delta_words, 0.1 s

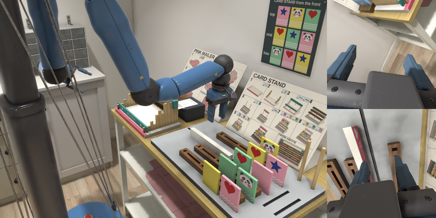R 212 534 1007, -3 100 4, 85 0 52, 50. L -427 535 1416, 86 50 11, -38 77 -52, 94. Base. Camera 666, 0 44 90, 100 1 0

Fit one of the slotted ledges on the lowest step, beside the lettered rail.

R right 36 down 14 near 35 tipnear 2 tipright 1 L right 1 down 1 tipaway 0
